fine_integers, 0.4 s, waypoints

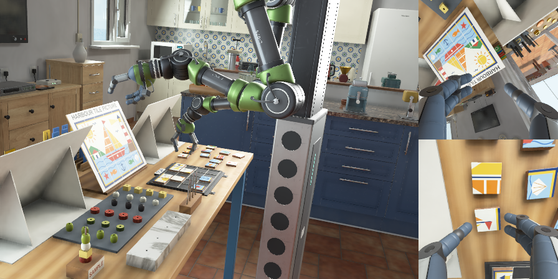R 476 -291 37, -1 0 -100, -97 -24 1, 54, tips 0 -36 145, 12 35 146, -12 34 147. L 433 263 366, 75 -3 -66, 39 82 42, 53, tips 0 36 145, 12 -35 147, -12 -34 146. Base. Camera -377 1320 588, 40 -88 -26, -90 -43 9
47551,-29085,3678,24663,-19299,-119,5376,0,-3619,14532,1151,3489,14632,-1152,3445,14661,43251,26341,36617,7046,21958,2840,5349,0,3592,14544,1151,-3493,14708,-1151,-3442,14639,0,0,0

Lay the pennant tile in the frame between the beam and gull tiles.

47589,-29085,1496,24716,-19229,-154,5437,0,-3593,14513,1151,3522,14635,-1152,3415,14669,43252,26409,36603,7047,21955,2845,5335,0,3563,14544,1151,-3552,14628,-1151,-3438,14649,7,9,-5
